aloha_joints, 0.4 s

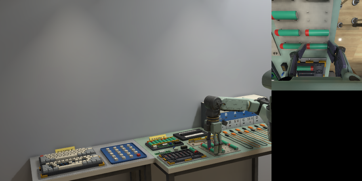R joints 50 91 -73 133 -77 101 -170, 549 92 831, 0 0 -100, -97 26 0, 69. Torso joints 561. Camera -548 1328 1453, 81 -56 -18, -58 -82 -6
[0.875, 1.594, -1.273, 2.330, -1.350, 1.769, -2.973, 0.58, 0.561]

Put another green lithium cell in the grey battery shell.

[0.875, 1.593, -1.274, 2.330, -1.350, 1.768, -2.973, 0.50, 0.561]
